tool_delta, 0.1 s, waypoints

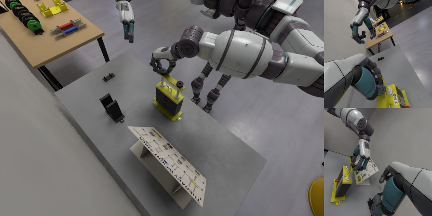R -141 493 677, 3 95 -31, 12 -31 -94, 27, tips 24 26 134, 25 91 135, 9 55 93. L 23 562 545, 0 100 0, 88 0 -48, 23, tips 30 -35 153, 35 -78 154, 8 -77 154. Base. Camera 881, 3 87 50, 100 -3 0

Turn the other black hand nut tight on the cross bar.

R500501498499500500501t500500500i500500500m500500500 L500500500499500501485t489471489i497513496m501512495 B501500500
